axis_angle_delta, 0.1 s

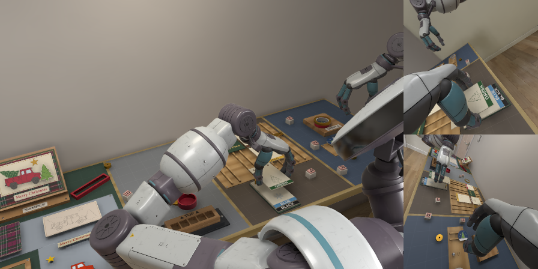R 729 -443 162, 0 0 -100, 51 86 0, 39, tips 22 28 153, 33 88 154, 9 88 154. L 620 -45 71, 0 0 -100, -9 100 0, 80, tips 22 -8 153, 34 -109 155, 9 -108 155. Base. Camera -238 490 819, 81 -29 -51, -37 -93 -5

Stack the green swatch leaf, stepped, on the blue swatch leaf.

right position: 0.0 0.0 0.0; gripper: 3.9; thumb: 0.0 0.0 0.0; index: 0.0 0.0 0.0; middle: 0.0 0.0 0.0
left position: -0.6 -0.4 -0.8; rotation: -0.45 0.83 -0.34 0.3; gripper: 7.8; thumb: 0.0 -0.2 0.0; index: 0.0 0.1 0.0; middle: 0.0 0.1 0.0
